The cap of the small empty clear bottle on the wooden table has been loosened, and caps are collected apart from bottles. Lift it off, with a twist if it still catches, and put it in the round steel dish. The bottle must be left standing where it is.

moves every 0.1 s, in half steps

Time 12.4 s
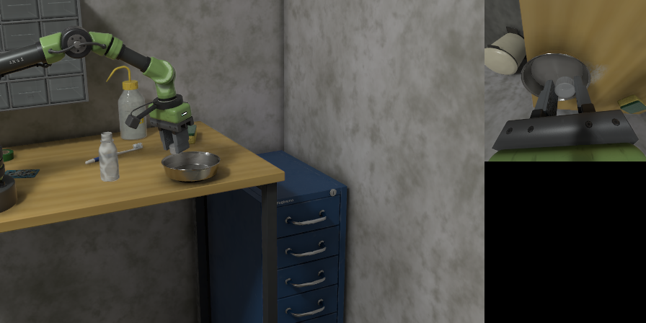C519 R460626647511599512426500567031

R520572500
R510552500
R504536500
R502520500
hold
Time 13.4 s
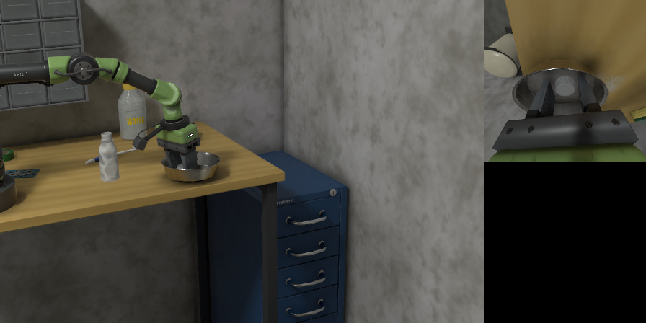C519 R463637647512599512426500568041

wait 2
R500492500
R500478500
R498454500
R498428498
R496410496
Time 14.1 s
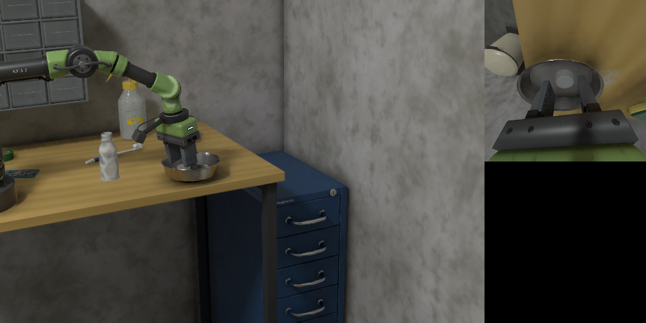C519 R463631647512599512426500568041

R494400494
R492406492
R492420492
R494444494
R496468498
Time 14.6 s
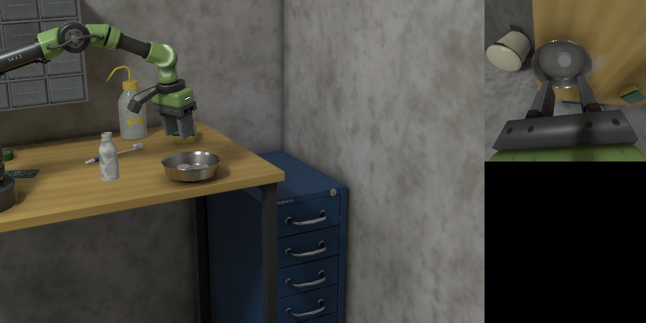C519 R462614646512599512427500568041

hold
hold
R500498500
hold
hold
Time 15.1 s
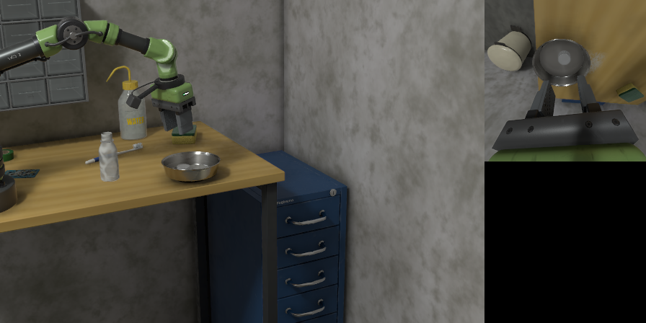C519 R461612646512599512426500568041

hold
hold
hold
hold
hold
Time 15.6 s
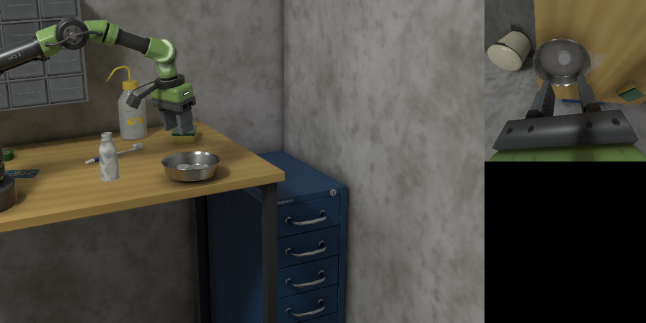C519 R461612646512599512427500568041

done
